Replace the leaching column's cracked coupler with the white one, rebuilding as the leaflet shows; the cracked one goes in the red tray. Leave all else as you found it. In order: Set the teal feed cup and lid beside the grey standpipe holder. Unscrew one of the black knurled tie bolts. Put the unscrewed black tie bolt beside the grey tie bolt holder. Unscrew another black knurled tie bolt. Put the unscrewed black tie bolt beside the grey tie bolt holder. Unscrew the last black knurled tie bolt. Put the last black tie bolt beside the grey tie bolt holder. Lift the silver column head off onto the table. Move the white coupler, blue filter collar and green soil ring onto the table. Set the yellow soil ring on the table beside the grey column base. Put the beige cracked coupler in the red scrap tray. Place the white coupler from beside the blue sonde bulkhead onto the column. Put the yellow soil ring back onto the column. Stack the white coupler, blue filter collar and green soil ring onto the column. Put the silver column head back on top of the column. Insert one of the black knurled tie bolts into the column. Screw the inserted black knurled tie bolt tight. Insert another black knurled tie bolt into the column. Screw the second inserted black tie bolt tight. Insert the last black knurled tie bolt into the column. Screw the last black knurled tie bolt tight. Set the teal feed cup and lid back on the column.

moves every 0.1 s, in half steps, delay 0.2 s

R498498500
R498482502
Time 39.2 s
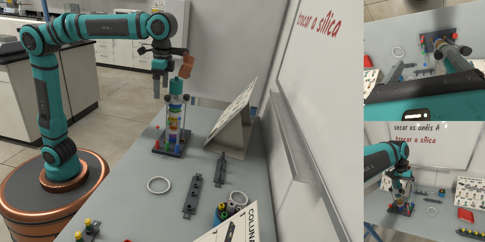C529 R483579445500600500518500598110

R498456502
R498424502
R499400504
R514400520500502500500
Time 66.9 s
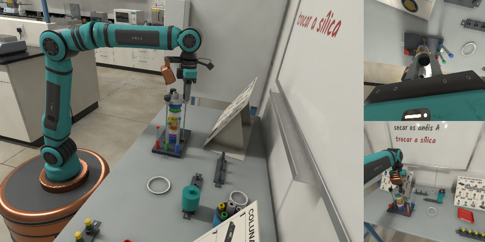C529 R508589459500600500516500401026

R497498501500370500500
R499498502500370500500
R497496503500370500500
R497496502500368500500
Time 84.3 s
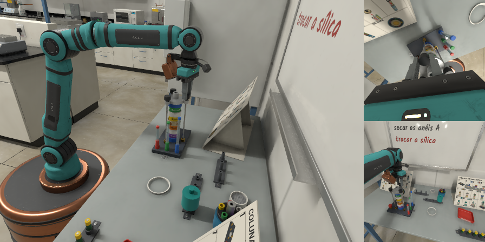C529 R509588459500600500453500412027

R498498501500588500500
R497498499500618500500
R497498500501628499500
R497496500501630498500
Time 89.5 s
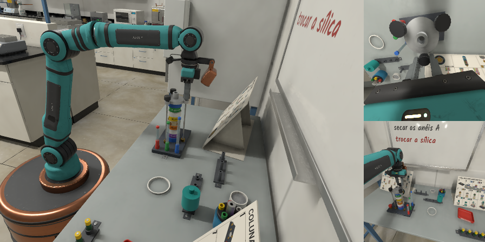C529 R509588459500600500505500600026

R496496501500370500500
R496496500500370500500
R494496501500372500500
R496496501500370500500
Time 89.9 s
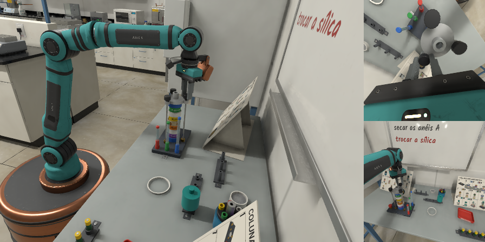C529 R509588460500600500431500572026

R496496500500370500500
R496496499500370500500
R496496500500372500500
R496496500500372500500
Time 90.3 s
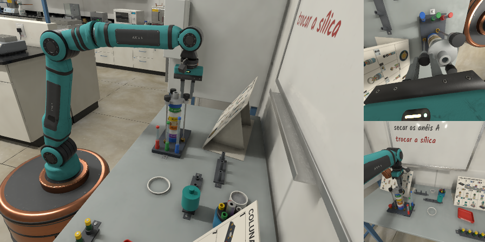C529 R509588460500600500400500500026

R496496499500370500500
R497496501500378500500
R497496500500416500500
R497496500500458500500
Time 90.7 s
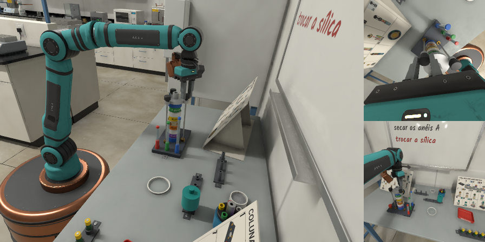C529 R509588460500600500431500428026

hold
hold
hold
R498496501500502500510
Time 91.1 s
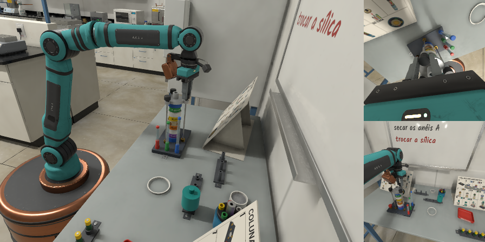C529 R509588459500600500453500412026

R498496501500510500500
R498498501500548500500
R498498501500588500500
R497498499500618500500
R497498500500628500500
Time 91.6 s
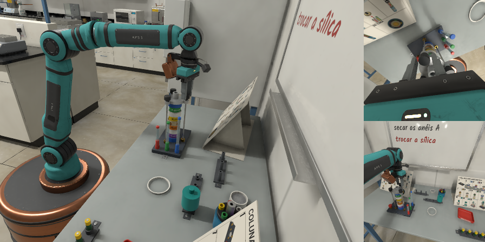C529 R509588460500600500445500416036

R497498500500630500500
R497498501500630500500
R498498501500630500500
R498498500500630498500
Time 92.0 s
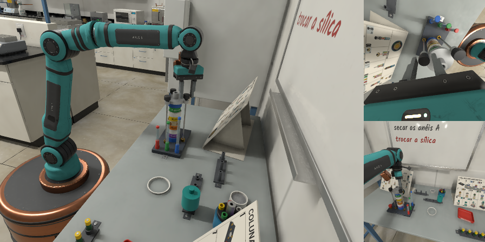C529 R508588459500600500403500477036

R498498500500628498500
R498496501500628500500
R498496501500628500500
R497498500500630500500
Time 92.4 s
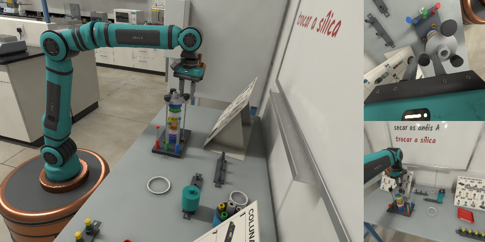C529 R509588459500600500416500555036

R497498501498630499500
R497498501500630500500
R498498500500630500500
R498498500500630500500
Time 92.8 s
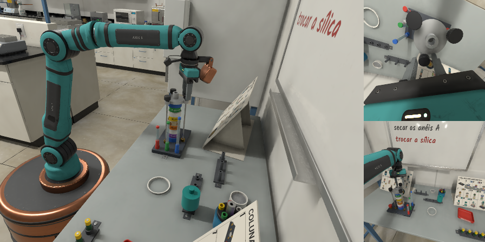C529 R508588459500600500482500598036

R498498500500628500500
R498496501500628500500
R498498501500628500500
R497498500499630501500
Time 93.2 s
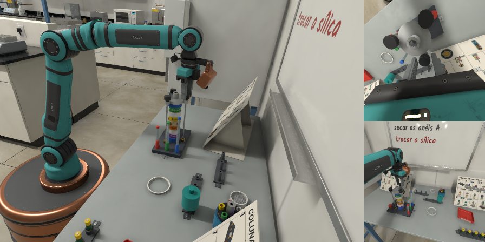C529 R508588459500600501559500581036

R497498501497630501500
R498496499498630499500
R498496502500630500500
R498498500500630500500
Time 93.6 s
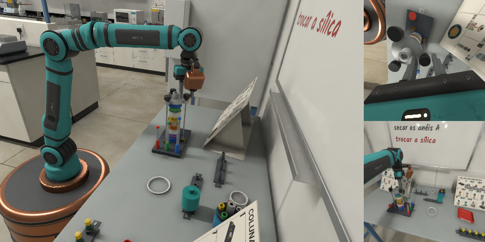C529 R508588459500600500599500514036

R498498501500628500500
R498498501500628500500
R498496501500628500500
R497498500500622500500
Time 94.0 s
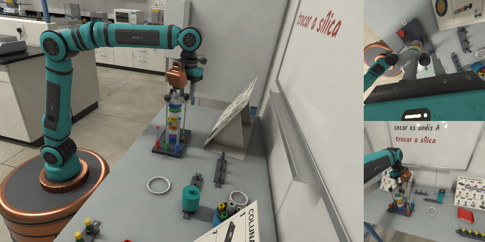C529 R509588459500600500578500438036

R498498499500586500500
hold
hold
hold
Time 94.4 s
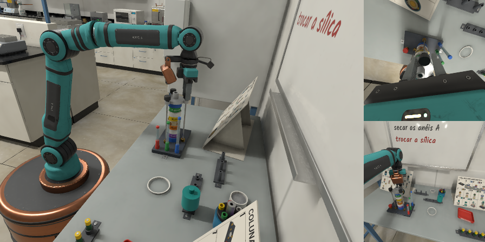C529 R508588459500600500517500401036

hold
R498498502500498500482
R498498502500492500500
R498498502500456500500
R498498502500418500500
